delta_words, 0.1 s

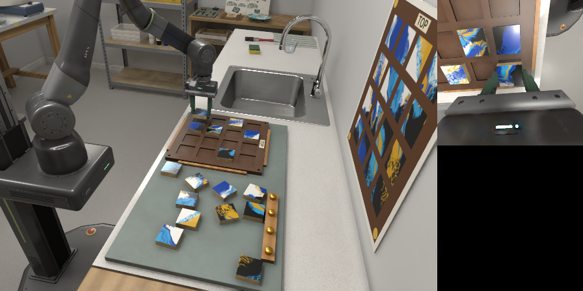R -39 576 1030, 0 100 0, -98 0 19, 51. Base. Camera 642, 3 58 82, 100 -5 0

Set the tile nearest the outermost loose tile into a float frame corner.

R down 8 cw 1 close 11 B500500500
